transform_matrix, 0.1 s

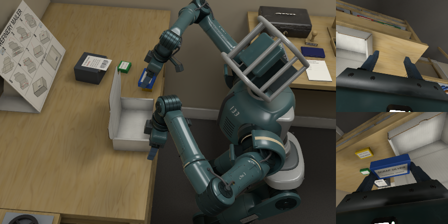R 444 -124 1035, 39 -9 -92, 20 98 -1, 90. L 401 205 1014, 23 -1 -97, 0 100 -1, 70. Base. Camera 340 1042 2050, 1 -70 -72, -100 -5 3
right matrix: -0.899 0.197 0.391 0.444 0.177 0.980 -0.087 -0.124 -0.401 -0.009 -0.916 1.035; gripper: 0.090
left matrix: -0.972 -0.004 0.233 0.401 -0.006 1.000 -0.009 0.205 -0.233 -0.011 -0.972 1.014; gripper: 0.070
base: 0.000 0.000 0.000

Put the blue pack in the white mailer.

right matrix: -0.905 0.137 0.403 0.437 0.123 0.991 -0.059 -0.066 -0.407 -0.004 -0.913 1.038; gripper: 0.082
left matrix: -0.975 0.002 0.222 0.399 -0.001 1.000 -0.011 0.213 -0.223 -0.011 -0.975 1.012
